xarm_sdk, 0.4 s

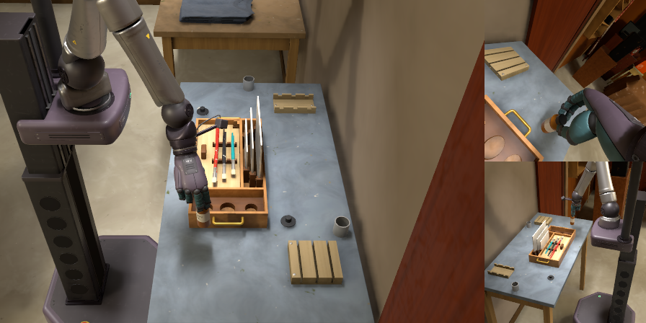R 377 -275 164, 5 4 -100, 25 -97 -2, 13, tips 15 31 124, 24 61 125, 6 57 125, -10 42 56, -22 42 51. Base. Camera 446 -1165 1108, 3 74 -67, 100 -2 2
arm.set_servo_cartesian([376.7, -275.1, 164.1, -178.7, -3.2, 14.4])
arm.set_gripper_position(118)
arm.move_thumb(15.2, 31.0, 124.2)
arm.move_index(24.4, 61.2, 125.4)
arm.move_middle(6.5, 57.5, 124.9)
arm.move_ring(-10.2, 41.6, 56.2)
arm.move_little(-21.9, 41.8, 51.5)
base.move(0.0, 0.0, 0.0)

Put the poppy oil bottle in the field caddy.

arm.set_servo_cartesian([474.0, -201.5, 164.7, -175.0, -8.9, 14.0])
arm.set_gripper_position(2)
arm.move_thumb(16.2, 43.7, 120.7)
arm.move_index(23.0, 53.4, 123.1)
arm.move_middle(6.2, 52.0, 122.6)
arm.move_ring(-10.2, 43.6, 55.2)
arm.move_little(-21.6, 41.9, 51.2)
base.move(0.0, 0.1, 0.0)
